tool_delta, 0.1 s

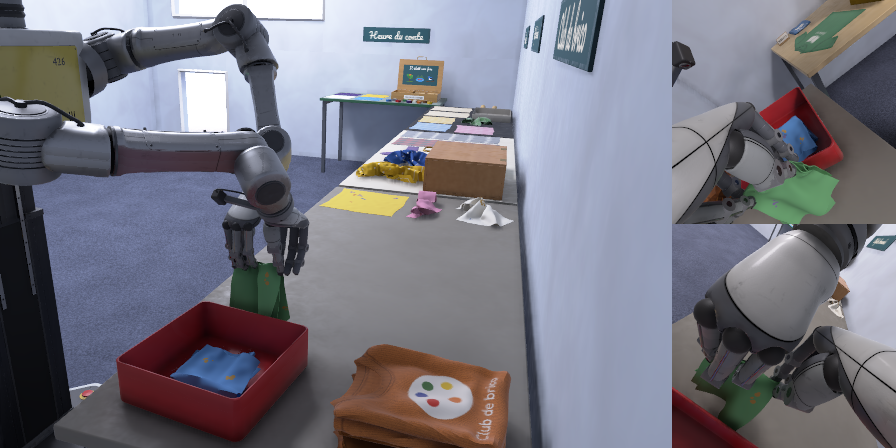R -90 422 956, 0 100 1, 33 -1 94, 0, tips 18 46 134, 28 57 136, 6 48 134, -11 51 132. L -173 420 976, 0 100 -1, 33 1 94, 0, tips 17 -43 134, 27 -55 136, 6 -56 136, -12 -51 132. Base. Camera 586, 1 33 94, 100 -3 0

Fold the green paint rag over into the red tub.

R500485504t503529485i492480491m499493496r500500500 L500485505500500500500t503469485i494519490m499511494r500499500 B500500500
